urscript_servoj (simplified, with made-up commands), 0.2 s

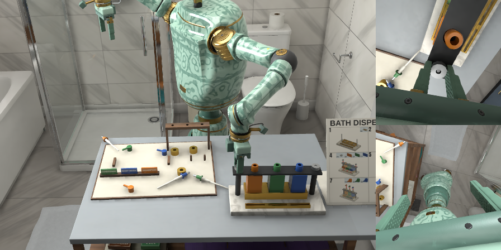R joints 135 27 -102 90 -96 119 -159, 443 -118 419, -1 0 -100, 0 -100 0, 110. L joints 65 103 -77 85 -107 88 115, 279 665 144, 1 -1 -100, 35 94 -1, 25. Torso joints 360. Base. Camera 945 1614 1032, -38 -76 -53, -88 47 -3
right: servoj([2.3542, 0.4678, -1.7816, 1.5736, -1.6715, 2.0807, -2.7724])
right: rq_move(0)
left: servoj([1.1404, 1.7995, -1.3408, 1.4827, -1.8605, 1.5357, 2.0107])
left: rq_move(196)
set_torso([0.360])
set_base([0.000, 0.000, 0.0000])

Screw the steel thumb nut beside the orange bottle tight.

right: servoj([2.3531, 0.4681, -1.7819, 1.5737, -1.6718, 2.0799, -2.7724])
left: servoj([1.1116, 1.7989, -1.3218, 1.4820, -1.8469, 1.5250, 1.4734])
left: rq_move(213)
set_base([0.000, 0.000, 0.0002])
